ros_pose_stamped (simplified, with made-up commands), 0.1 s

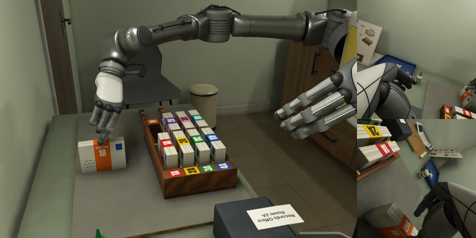R 790 83 114, 39 10 -91, -25 97 0, 24, tips 14 23 134, 17 79 136, 7 47 80, -11 43 71. L 392 324 290, 45 -59 -67, -73 -68 10, 104, tips 9 10 133, 25 -112 135, 6 -113 135, -11 -113 131. Base. Camera 598 803 484, 0 -91 -42, -100 0 0
right_pose: {position: {x: 0.7905, y: 0.0834, z: 0.1136}, orientation: {x: -0.126, y: 0.970, z: 0.025, w: 0.206}}
right_gripper: {position: 0.0239}
right_thumb: {thumb_x: 0.0140, thumb_y: 0.0229, thumb_z: 0.1341}
right_index: {index_x: 0.0169, index_y: 0.0788, index_z: 0.1359}
right_middle: {middle_x: 0.0065, middle_y: 0.0472, middle_z: 0.0801}
right_ring: {ring_x: -0.0106, ring_y: 0.0434, ring_z: 0.0710}
left_pose: {position: {x: 0.3920, y: 0.3237, z: 0.2901}, orientation: {x: 0.846, y: -0.345, z: 0.351, w: 0.203}}
left_gripper: {position: 0.1037}
left_thumb: {thumb_x: 0.0088, thumb_y: 0.0099, thumb_z: 0.1331}
left_index: {index_x: 0.0249, index_y: -0.1124, index_z: 0.1349}
left_middle: {middle_x: 0.0065, middle_y: -0.1126, middle_z: 0.1353}
left_ring: {ring_x: -0.0114, ring_y: -0.1132, ring_z: 0.1313}
base: {forward: 0.0000, left: 0.0000, turn_left: 0.000}

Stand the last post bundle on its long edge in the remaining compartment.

right_pose: {position: {x: 0.7895, y: 0.0824, z: 0.0941}, orientation: {x: -0.126, y: 0.970, z: 0.028, w: 0.206}}
right_gripper: {position: 0.0164}
right_thumb: {thumb_x: 0.0150, thumb_y: 0.0278, thumb_z: 0.1341}
right_index: {index_x: 0.0159, index_y: 0.0729, index_z: 0.1349}
right_middle: {middle_x: 0.0065, middle_y: 0.0473, middle_z: 0.0804}
right_ring: {ring_x: -0.0106, ring_y: 0.0434, ring_z: 0.0711}
left_pose: {position: {x: 0.3921, y: 0.3238, z: 0.2901}, orientation: {x: 0.846, y: -0.345, z: 0.351, w: 0.203}}
left_index: {index_x: 0.0249, index_y: -0.1125, index_z: 0.1348}
left_middle: {middle_x: 0.0065, middle_y: -0.1125, middle_z: 0.1353}
